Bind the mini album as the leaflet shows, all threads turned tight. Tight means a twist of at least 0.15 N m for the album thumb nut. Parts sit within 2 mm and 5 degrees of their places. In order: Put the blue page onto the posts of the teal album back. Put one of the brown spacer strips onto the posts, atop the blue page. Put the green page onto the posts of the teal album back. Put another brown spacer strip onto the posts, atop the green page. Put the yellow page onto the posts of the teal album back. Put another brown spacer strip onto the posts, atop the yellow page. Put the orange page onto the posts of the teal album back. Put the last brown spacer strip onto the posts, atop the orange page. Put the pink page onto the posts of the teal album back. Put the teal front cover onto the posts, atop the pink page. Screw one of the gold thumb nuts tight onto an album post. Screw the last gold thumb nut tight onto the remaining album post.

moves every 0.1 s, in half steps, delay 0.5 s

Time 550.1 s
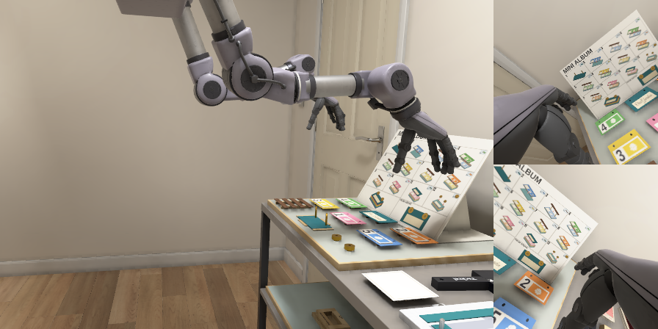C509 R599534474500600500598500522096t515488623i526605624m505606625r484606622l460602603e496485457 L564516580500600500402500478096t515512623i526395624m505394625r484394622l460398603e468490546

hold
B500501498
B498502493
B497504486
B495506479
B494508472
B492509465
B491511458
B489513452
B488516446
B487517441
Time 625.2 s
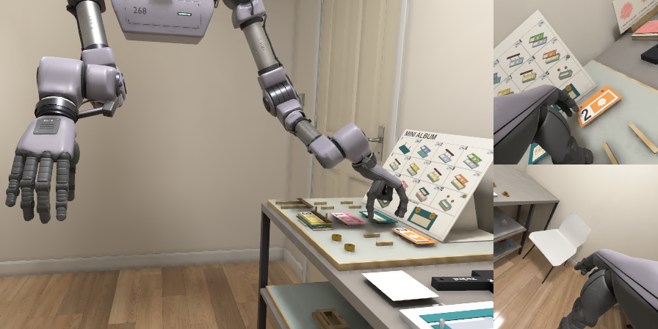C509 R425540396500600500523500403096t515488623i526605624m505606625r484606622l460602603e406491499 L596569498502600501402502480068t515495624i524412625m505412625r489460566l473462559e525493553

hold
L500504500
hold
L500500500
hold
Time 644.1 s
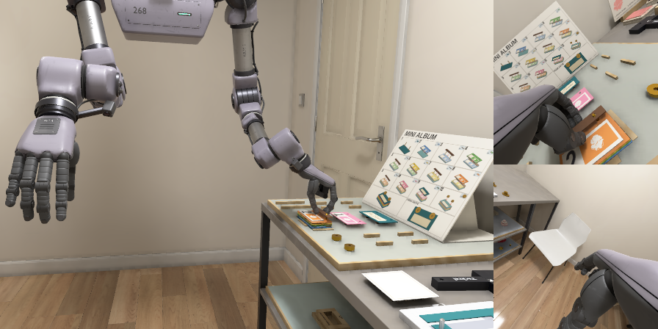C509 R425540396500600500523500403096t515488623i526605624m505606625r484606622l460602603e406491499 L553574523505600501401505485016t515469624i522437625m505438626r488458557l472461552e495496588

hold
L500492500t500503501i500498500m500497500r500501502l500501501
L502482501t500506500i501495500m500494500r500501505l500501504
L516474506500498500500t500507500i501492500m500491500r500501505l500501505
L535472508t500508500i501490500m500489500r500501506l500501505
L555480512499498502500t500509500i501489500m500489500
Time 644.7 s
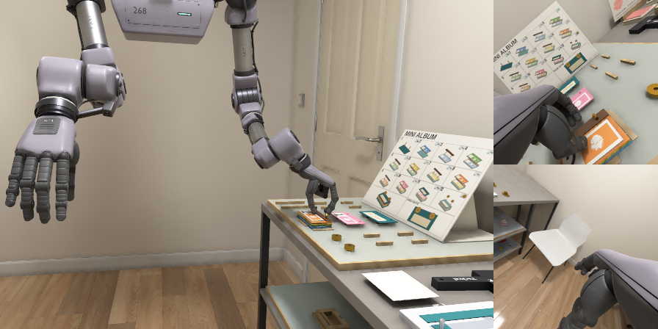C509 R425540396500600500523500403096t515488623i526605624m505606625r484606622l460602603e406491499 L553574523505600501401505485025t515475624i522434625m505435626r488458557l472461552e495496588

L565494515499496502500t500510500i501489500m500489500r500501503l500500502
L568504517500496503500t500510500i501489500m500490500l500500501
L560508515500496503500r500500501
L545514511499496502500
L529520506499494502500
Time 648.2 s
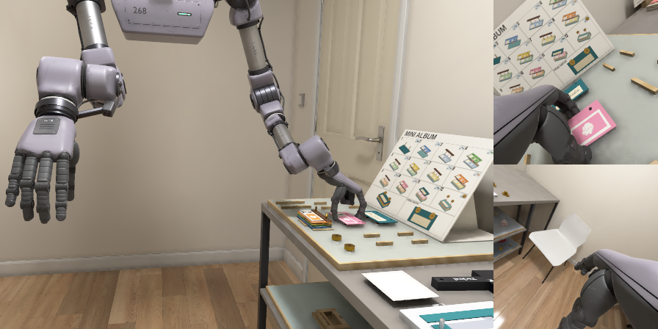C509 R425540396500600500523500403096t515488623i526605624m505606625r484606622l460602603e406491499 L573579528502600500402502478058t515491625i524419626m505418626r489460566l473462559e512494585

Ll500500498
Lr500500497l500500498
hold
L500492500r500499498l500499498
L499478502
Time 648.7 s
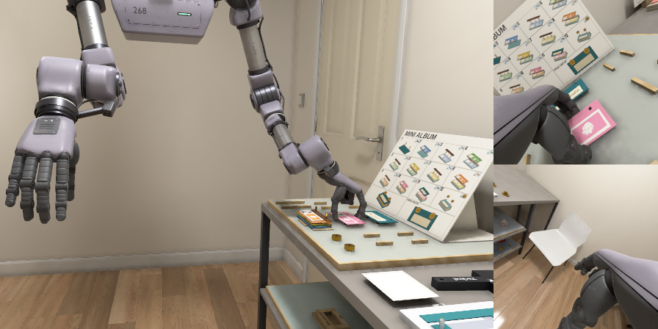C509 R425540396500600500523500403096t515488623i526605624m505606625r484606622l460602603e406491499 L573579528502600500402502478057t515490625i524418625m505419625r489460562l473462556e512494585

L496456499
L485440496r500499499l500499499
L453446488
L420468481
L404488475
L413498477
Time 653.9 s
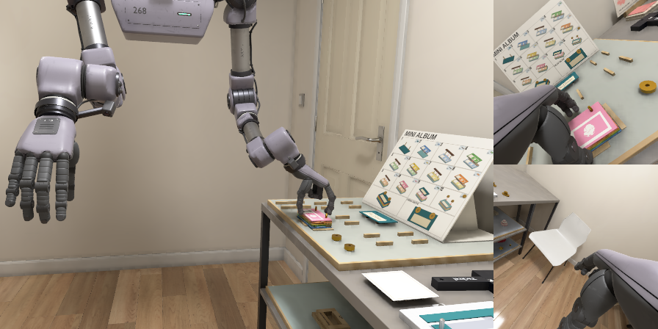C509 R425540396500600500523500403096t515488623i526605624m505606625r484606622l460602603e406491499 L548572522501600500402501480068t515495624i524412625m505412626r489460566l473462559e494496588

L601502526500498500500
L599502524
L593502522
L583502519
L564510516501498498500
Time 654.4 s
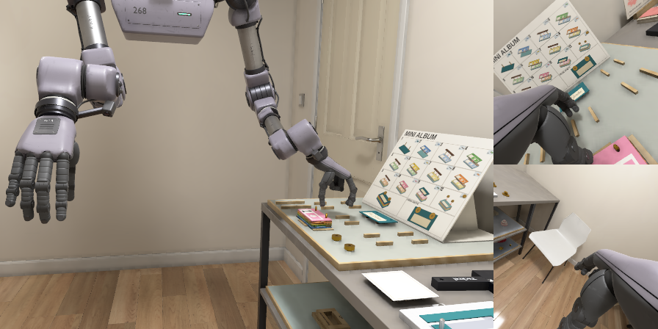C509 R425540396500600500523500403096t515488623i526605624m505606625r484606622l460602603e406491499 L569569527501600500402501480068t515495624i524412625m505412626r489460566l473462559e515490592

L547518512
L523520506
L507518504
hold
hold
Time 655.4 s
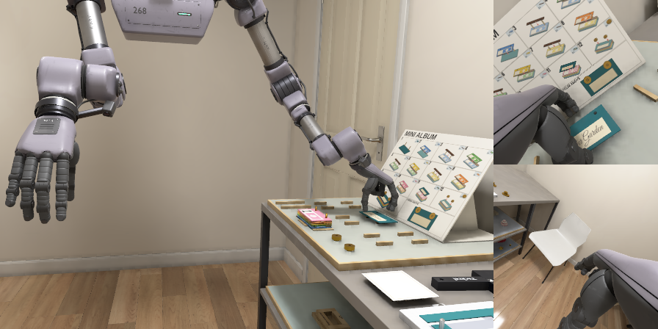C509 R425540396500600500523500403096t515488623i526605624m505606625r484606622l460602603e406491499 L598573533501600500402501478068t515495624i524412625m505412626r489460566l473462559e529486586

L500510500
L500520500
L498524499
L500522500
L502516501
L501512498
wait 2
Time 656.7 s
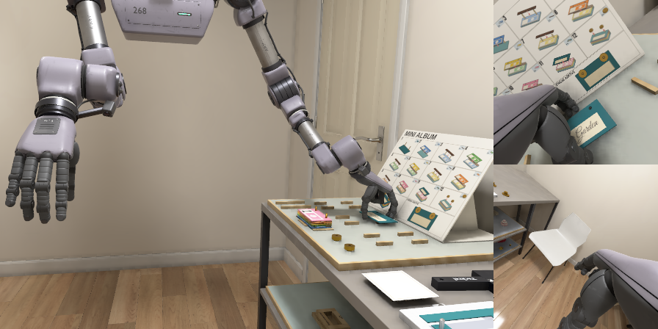C509 R425540396500600500523500403096t515488623i526605624m505606625r484606622l460602603e406491499 L598579533501600500402501478068t515495624i524412625m505412626r489460566l473462559e527489581

Lt501500500i500500501m500505500
Lt501496500i500501500m500501499
Lt501491500i500504500m500503499r500500497l500500498
Lt500491500m500502499
Lm500503500r500500497l500500497
Lr500500497
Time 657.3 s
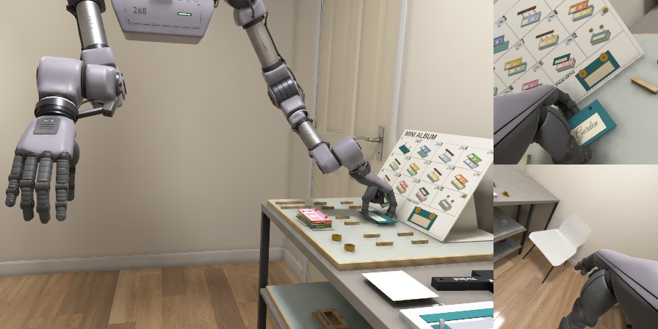C509 R425540396500600500523500403096t515488623i526605624m505606625r484606622l460602603e406491499 L598579533501600500402501478057t515490624i524418625m505418626r489460566l473462559e527489581

Lm500504499l500500498
Lm500504499r500500497l500500498
hold
Lr500499498l500499498
L500492500
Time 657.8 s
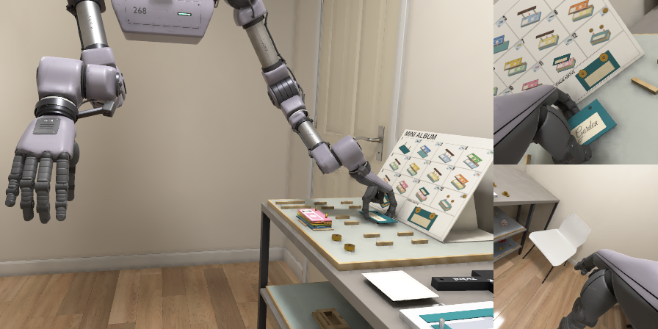C509 R425540396500600500523500403096t515488623i526605624m505606625r484606622l460602603e406491499 L598579533501600500402501478057t515489624i524418626m505418625r489460563l473462557e527489581

L497482500
L497462500r500499499l500499499
L491448498
L466448490
L436460484
L414480481
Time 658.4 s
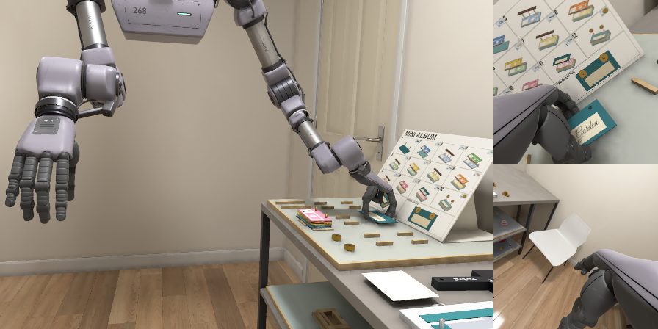C509 R425540396500600500523500403096t515488623i526605624m505606625r484606622l460602603e406491499 L598578533501600500402502478056t515489624i524418626m505418625r488459558l473461553e527488582

L407492478
L405500477
L404502475
L405502477
L408500476
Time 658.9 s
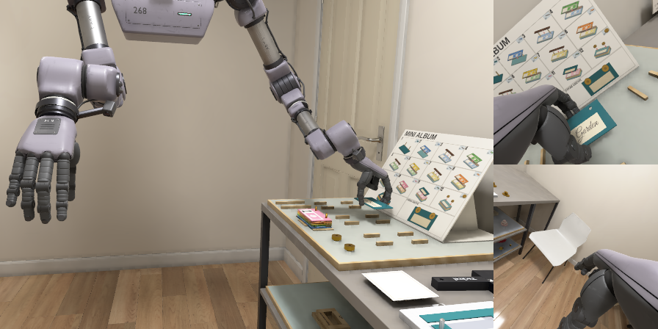C509 R425540396500600500523500403096t515488623i526605624m505606625r484606622l460602603e406491499 L589567531502600500402502478056t515489624i524418626m505418625r488458558l472461553e525485592

L414502479
L426504483
L442508486
L458512489
L479514493
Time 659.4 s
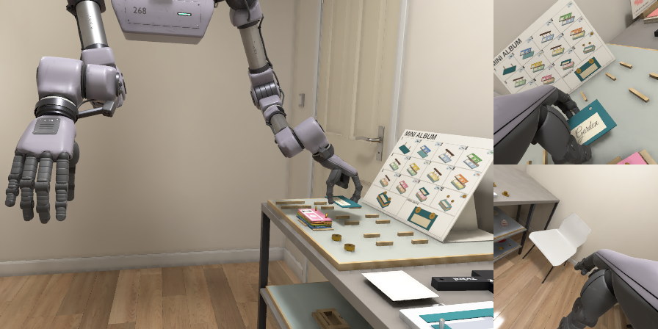C509 R425540396500600500523500403096t515488623i526605624m505606625r484606622l460602603e406491499 L566567526502600500402502478056t515489624i524418626m505418625r488458558l472461553e510491592

L493512499
L500508500
hold
hold
hold
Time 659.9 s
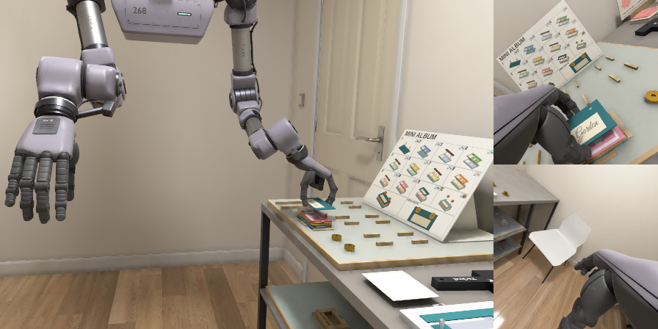C509 R425540396500600500523500403096t515488623i526605624m505606625r484606622l460602603e406491499 L549568522502600500402502478056t515489624i524418626m505418625r488458558l472461553e493496589

hold
Lt499493500r500499500
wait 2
L502502501
L502506501
hold
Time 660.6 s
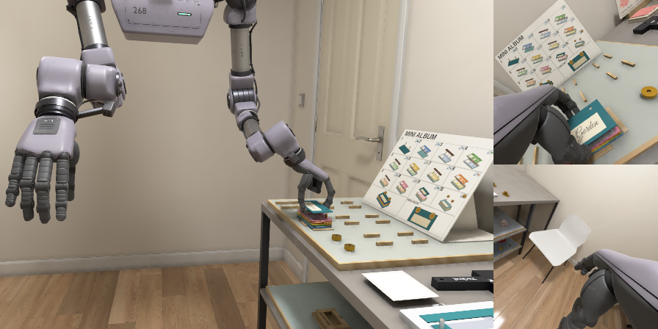C509 R425540396500600500523500403096t515488623i526605624m505606625r484606622l460602603e406491499 L548570522501600500402501478056t515489624i524418626m505418625r488458558l472461553e492496588

L500504500500502500500t501492500m500503500
L500508500
L499512502
L498512499
L500510500
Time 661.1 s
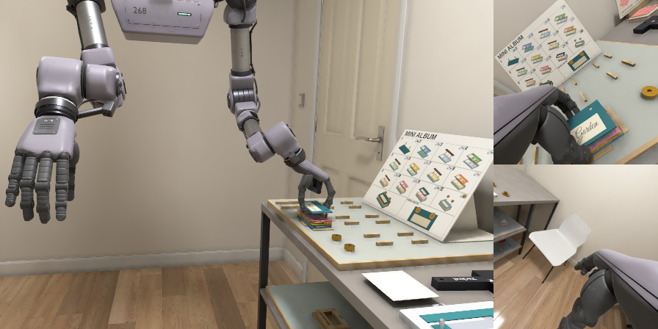C509 R425540396500600500523500403096t515488623i526605624m505606625r484606622l460602603e406491499 L548570522501600500402501478057t514489625i524418626m505418625r488457558l472461553e492496588

L500510500
L500510500
L500510500t502493499
L500508500
L500504500
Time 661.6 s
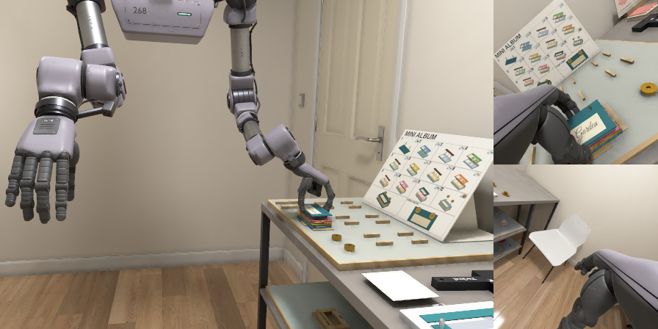C509 R425540396500600500523500403096t515488623i526605624m505606625r484606622l460602603e406491499 L548573522501600500402501479056t514489625i524418626m505418626r488457558l472461553e492496587

hold
hold
Lt500496500i500502500m500502500
Lt499500500i500500501m500500501
Lt500501500i500499500m500499500
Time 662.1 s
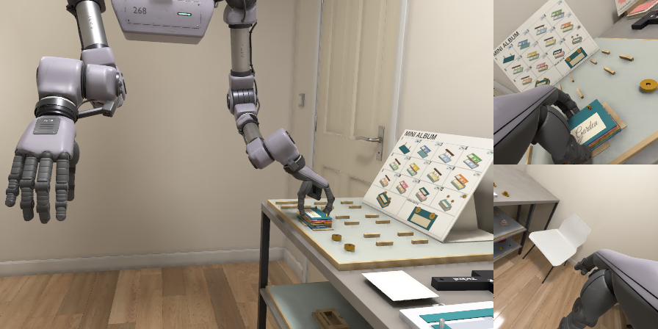C509 R425540396500600500523500403096t515488623i526605624m505606625r484606622l460602603e406491499 L548575522501600500402502479056t515489624i524418626m505418626r488457558l472461553e492497586

hold
Lt500501500i500499499m500499499
Lt500501500i500498500m500498500
Lt500505500i500495500m500495500
Lt500504500r500502504l500501503
Lr500501505l500501504
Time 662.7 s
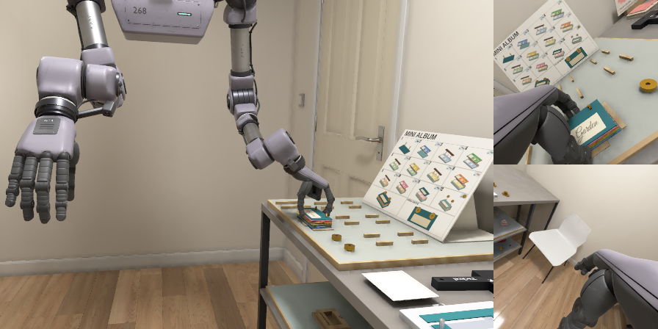C509 R425540396500600500523500403096t515488623i526605624m505606625r484606622l460602603e406491499 L548575522501600500402501479059t515490624i524417626m505417626r488457558l472461553e492497586

Lr500501505l500501505
L500496500r500501505l500501504
L500488500
L500482500
L500478500l500500501
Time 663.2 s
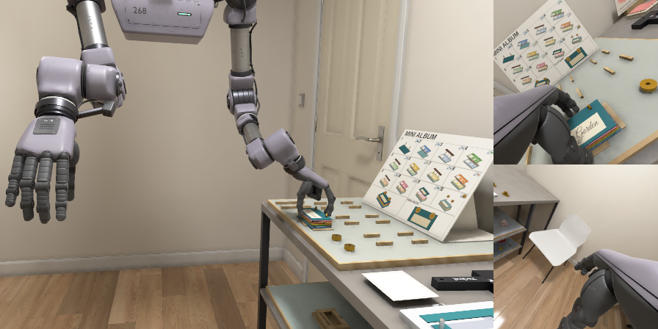C509 R425540396500600500523500403096t515488623i526605624m505606625r484606622l460602603e406491499 L548575522501600500402501479068t515494624i524412626m505412626r488459560l473461554e492497586

L500482500
L500490500
hold
L500500500
hold
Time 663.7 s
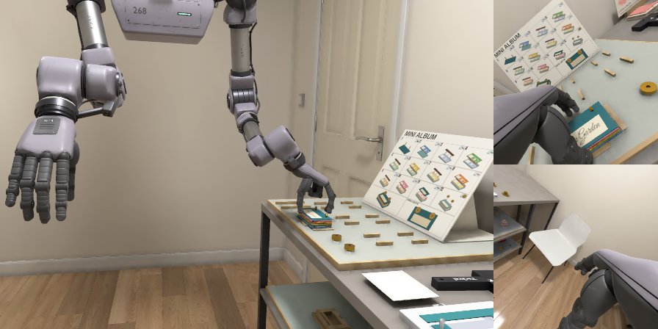C509 R425540396500600500523500403096t515488623i526605624m505606625r484606622l460602603e406491499 L548572522501600500402501479068t515495624i524412626m505412626r489460566l473462559e492496587

L501496498t500496500i500502500m500503500
L502488494t500493500i499506500m500507500
L505484478500498500500t500490500i499509500m500510500
L511488455500494500500t500489500i499510500m500511500
L515496432500486500500t500490500i499510500m500506500
L519502420500474500500t500497500i500505500m500506500
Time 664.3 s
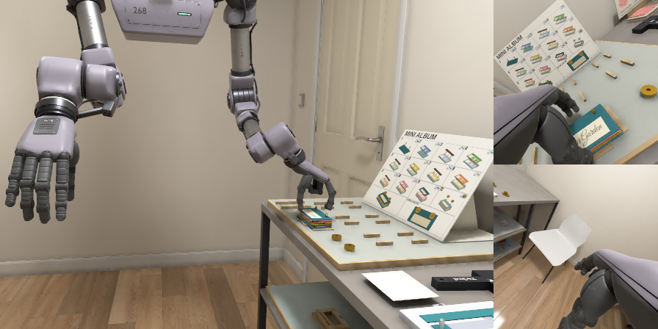C509 R425540396500600500523500403096t515488623i526605624m505606625r484606622l460602603e406491499 L548570522501600500402501479067t515494624i524412626m505412626r489460566l473462560e492496588

L520504413500466500500t500498500i500504500
L520502413500464500500i500503499m500502499
L519502417499466502500t501494499i500505499m500503499r500500498l500500498
L518504422499464502500t500498500i500501500m500501500r500500501l500501500
L516510436500464500500t500498500i500501500m500502500r500500501l500501500
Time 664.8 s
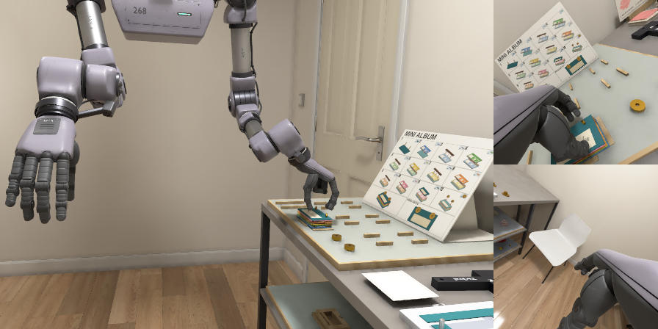C509 R425540396500600500523500403096t515488623i526605624m505606625r484606622l460602603e406491499 L551568509501600500405501469041t515481624i523426626m505425626r489460566l473462560e494500574

L512518453500464500500t500501500i500498500m500499500l500500501
L507522472500464500500t500501500m500499500
L503518490500464500500
L501512498500472500500
hold
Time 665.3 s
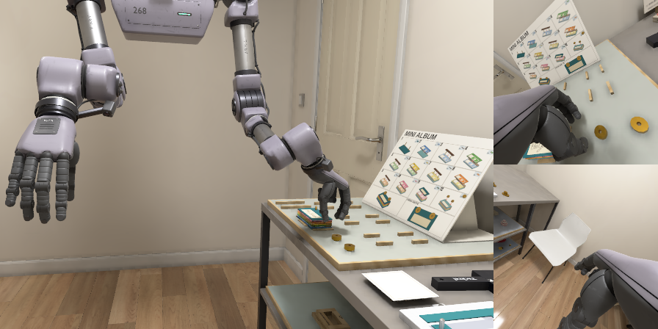C509 R425540396500600500523500403096t515488623i526605624m505606625r484606622l460602603e406491499 L555569490501600500418500443034t515478624i523429625m505428625r489460565l473463559e498501549

L499502502
hold
hold
hold
hold
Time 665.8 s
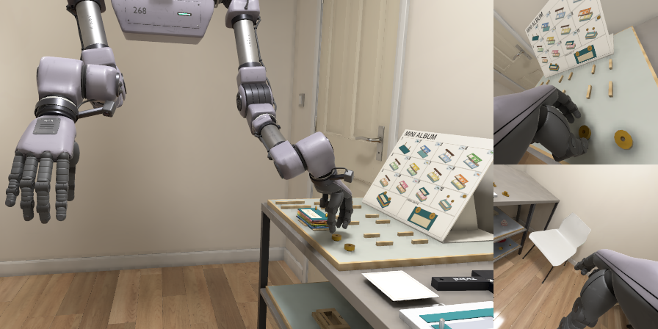C509 R425540396500600500523500403096t515488623i526605624m505606625r484606622l460602603e406491499 L556574485501600500437501422036t515479624i523428625m505428625r489460566l473463559e502497532

hold
L501510498
L501520498499498502500
L501524498
L500520500500500500500
L500516500
L500512500
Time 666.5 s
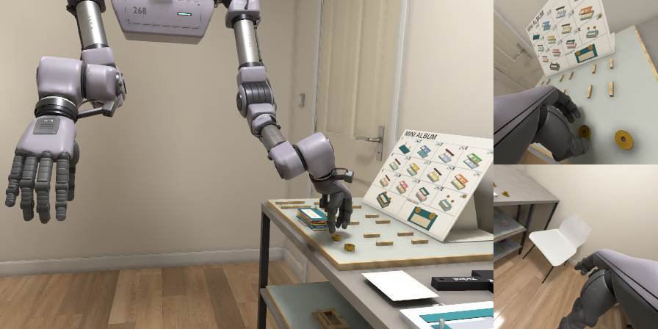C509 R425540396500600500523500403096t515488623i526605624m505606625r484606622l460602603e406491499 L556574485501600500437501422036t515479624i523428625m505428625r489460566l473463559e502497532

hold
L500502500
hold
hold
Lt500499500i500501500m500501500
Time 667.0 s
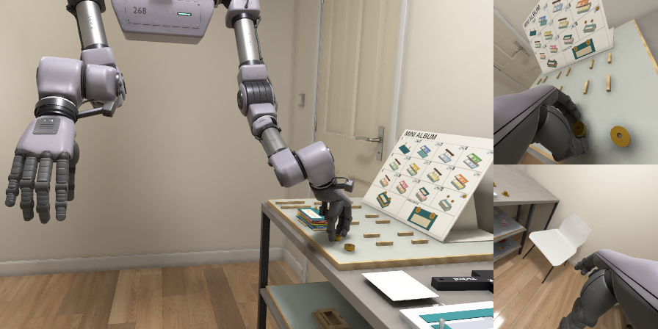C509 R425540396500600500523500403096t515488623i526605624m505606625r484606622l460602603e406491499 L556579485500600500438500422036t515479624i523428625m505428625r489460566l473463559e503496529

Lt500495500i500504500m500505500
Lt500492500i499508500m500508500
Lt500490500i499510500m500511500
Lt500499500i500500501m500501500
Lt500495499i500501500m500502499r500500498l500500499
Lt501492498i500502499m500502498r500500497l500500497
Lt501491498i500505498m500505498
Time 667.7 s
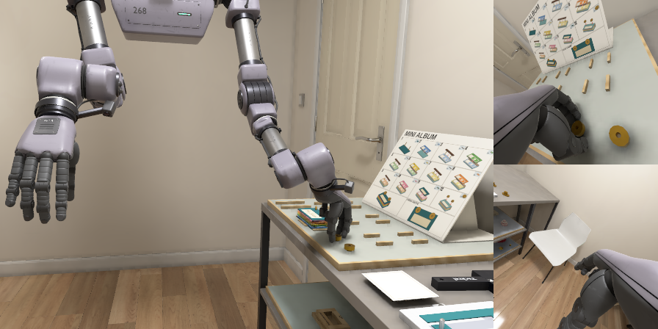C509 R425540396500600500523500403096t515488623i526605624m505606625r484606622l460602603e406491499 L556580485500600500438500422028t515475624i522431625m505432625r489460566l473463559e503496528

Lm500505499r500500497
L500500500i500504499r500500497l500500498
Ll500500498
L500498500r500500497l500500498
L500490500l500500498
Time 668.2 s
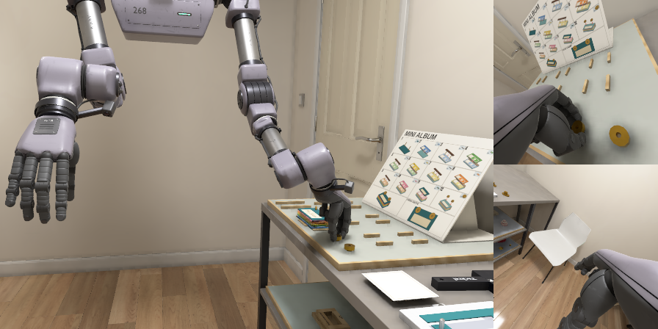C509 R425540396500600500523500403096t515488623i526605624m505606625r484606622l460602603e406491499 L556580485500600500438500422019t515469624i522435625m505436625r489460564l473463558e503496528

L500478500500498500500
L500458503500490500500r500499497l500499498
L500442510500482500500
L496444543500476500500
L491460578502472501500t500493498r500499499l500499499
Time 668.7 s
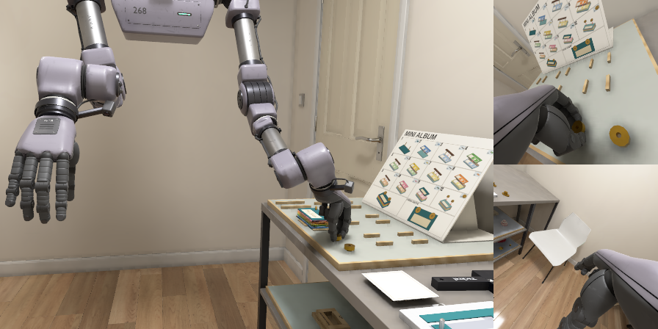C509 R425540396500600500523500403096t515488623i526605624m505606625r484606622l460602603e406491499 L556579485500600500438500422018t515469624i522436625m505437625r489460559l473463554e503496529

L487482604502470501500
L486494608500470500500
L486500608500472500500r500499500l500499499
L486500608502472501500
L488500599502470501500
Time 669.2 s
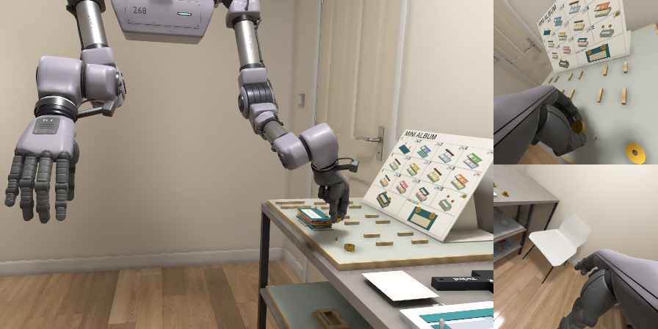C509 R425540396500600500523500403096t515488623i526605624m505606625r484606622l460602603e406491499 L555567493500600500451500413018t515469624i522436625m505437625r488459556l473461552e503499540

L490502588502470501500
L491506568502472501500
L494510552502472501500
L497512526500476500500
L500512510500480500500
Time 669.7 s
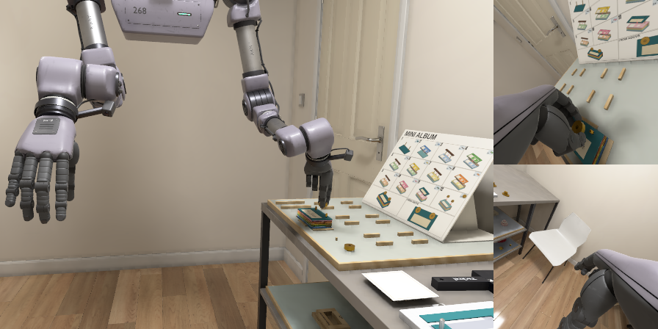C509 R425540396500600500523500403096t515488623i526605624m505606625r484606622l460602603e406491499 L552566518500600500473500404018t515469624i522436625m505437625r488457556l472460551e506500560

L500508500
L501504498500496500500
hold
hold
hold
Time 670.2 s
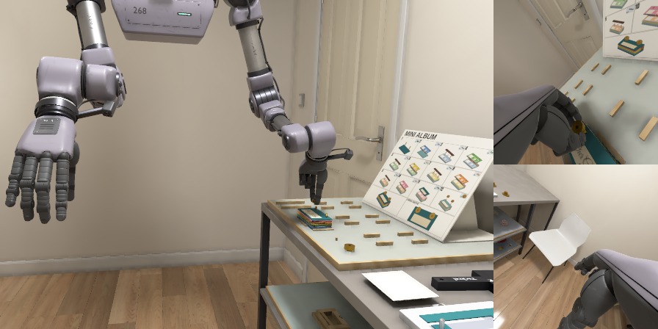C509 R425540396500600500523500403096t515488623i526605624m505606625r484606622l460602603e406491499 L551569532500600500498500400018t515469624i522436625m505437625r488457556l472460551e512497573

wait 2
L500502500
L501506498
L501510498
L500510500
L500508500
L500506500
L500504500
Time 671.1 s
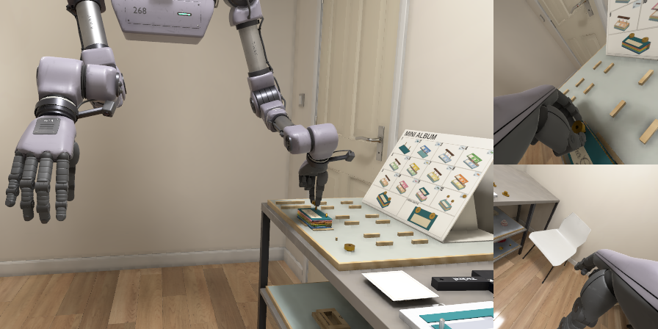C509 R425540396500600500523500403096t515488623i526605624m505606625r484606622l460602603e406491499 L551569532500600500500500400018t515469624i522436625m505437625r488457556l472460551e512497573

hold
hold
L500502500500548500500t501489497i500505499m500506497
L500502500500598500500t501487496i500506499m500507497
L494502501500620500500t501486496i500507498m500508497
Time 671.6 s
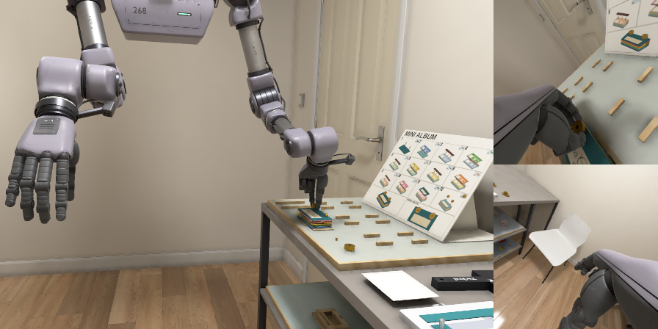C509 R425540396500600500523500403096t515488623i526605624m505606625r484606622l460602603e406491499 L551572532500600500500500400018t515469624i522436625m505437625r488457556l472460551e511497572

L497500500500620500500
L497500500500624500500
L499500502498624499500
L499500502498622499500
L499500502498624499500
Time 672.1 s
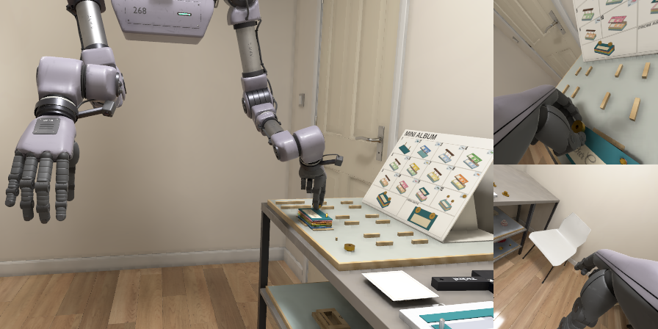C509 R425540396500600500523500403096t515488623i526605624m505606625r484606622l460602603e406491499 L551572532500600500449500414017t515468624i522436625m505438624r488457556l472460551e502498579

L499502502497624500500
L497500500497622500500
L497500500499614502500
L497502500499604502500
L499500502499592502500
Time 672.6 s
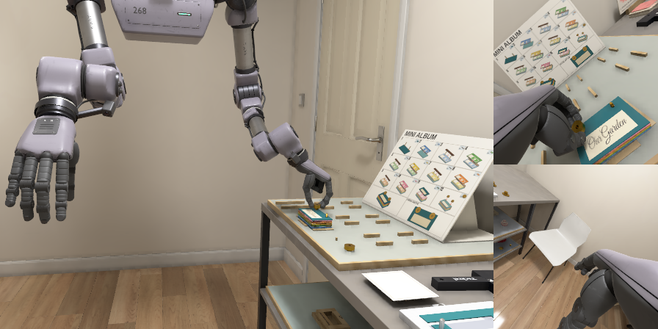C509 R425540396500600500523500403096t515488623i526605624m505606625r484606622l460602603e406491499 L551572532500600501400500506017t515469624i522436625m505438625r488457556l472460551e498489602

L502500501499574502500
L502500501499562502500
L502500501500560500500
L500502500500558500500
L500502500500560500500
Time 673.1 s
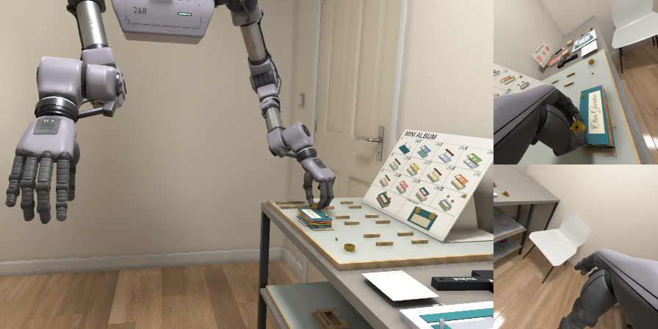C509 R425540396500600500523500403096t515488623i526605624m505606625r484606622l460602603e406491499 L550572532500600501443499582017t515468624i522436625m505438625r488457556l472460551e511477613

L499500502502560501500
L499500502502560501500
L499502502502564501500
L499502502502580501500
L500500500502594501500
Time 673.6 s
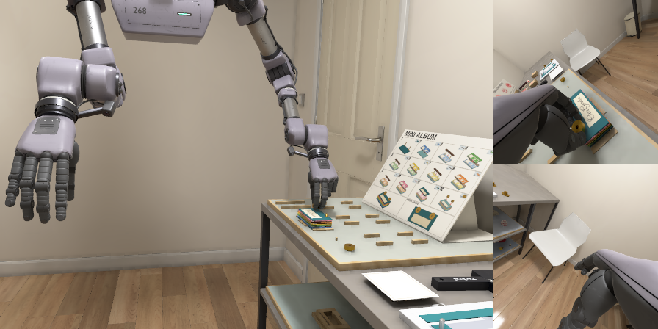C509 R425540396500600500523500403096t515488623i526605624m505606625r484606622l460602603e406491499 L551572532500600500495500600017t515469624i522436625m505438624r488457556l472460551e526470612

L500500500500606503500
L498502499503616503500
L498502499503622503500
L499500502502622501500
L499502502503624500500
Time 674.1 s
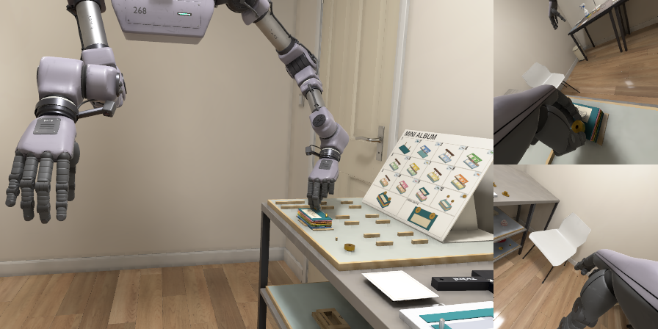C509 R425540396500600500523500403096t515488623i526605624m505606625r484606622l460602603e406491499 L551572532501600500561500579017t515468624i522436625m505438625r488457556l472460551e544464600

L499502502503618500500
L498500499506582499500
L497500500506536499500
L499500502
Lt499488496i500505499m500505498
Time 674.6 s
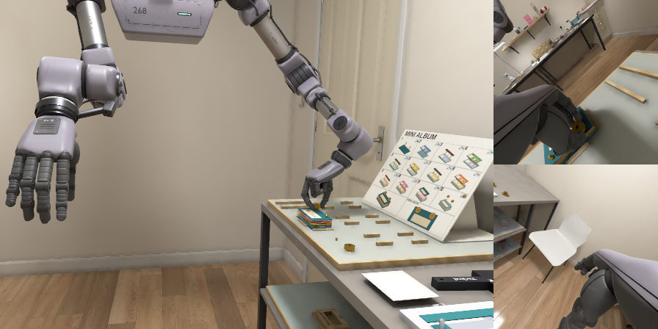C509 R425540396500600500523500403096t515488623i526605624m505606625r484606622l460602603e406491499 L551572532500600498599500484017t515469624i522436625m505438625r488457556l472460551e539480582

Lt498491497i500504499m500504498
hold
hold
L499502502t500490497
hold
